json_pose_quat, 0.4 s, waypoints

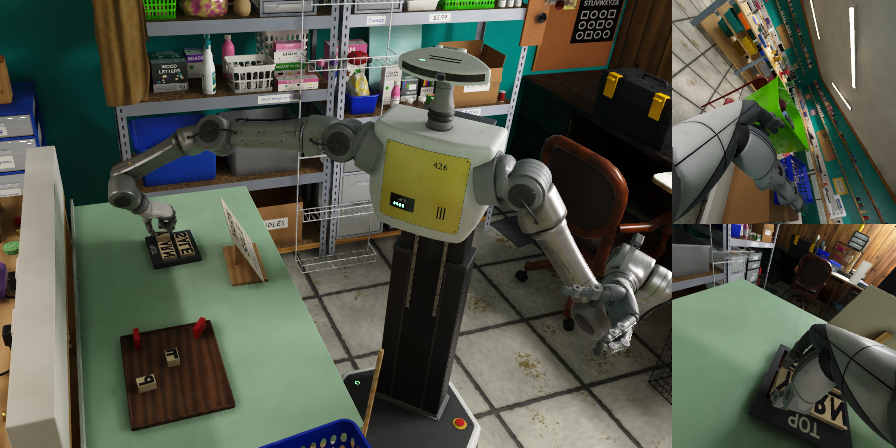R 165 -824 47, -15 -17 -97, -76 65 1, 23, tips 14 23 134, 16 76 135, 7 49 68, -11 47 60. L 484 437 468, 74 -67 12, -67 -70 24, 104, tips 9 10 133, 25 -112 135, 6 -113 135, -11 -113 131. Base. Camera 1507 389 1199, -77 -35 -53, -44 90 6
{"right": {"position": [0.165, -0.824, 0.047], "rotation": [0.107, 0.415, -0.902, 0.046], "gripper": 0.023, "thumb": [0.014, 0.023, 0.134], "index": [0.016, 0.076, 0.135], "middle": [0.007, 0.049, 0.068], "ring": [-0.011, 0.047, 0.060]}, "left": {"position": [0.484, 0.437, 0.468], "rotation": [0.352, 0.645, -0.161, 0.659], "gripper": 0.104, "thumb": [0.009, 0.010, 0.133], "index": [0.025, -0.112, 0.135], "middle": [0.006, -0.113, 0.135], "ring": [-0.011, -0.113, 0.131]}, "base": [0.000, 0.000, 0.000]}

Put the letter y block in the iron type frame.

{"right": {"position": [0.163, -0.825, 0.036], "rotation": [0.107, 0.415, -0.902, 0.047], "gripper": 0.008, "thumb": [0.012, 0.036, 0.131], "index": [0.018, 0.064, 0.133], "middle": [0.007, 0.048, 0.068], "ring": [-0.011, 0.046, 0.060]}, "left": {"rotation": [0.353, 0.644, -0.160, 0.660]}, "base": [0.001, 0.000, 0.001]}
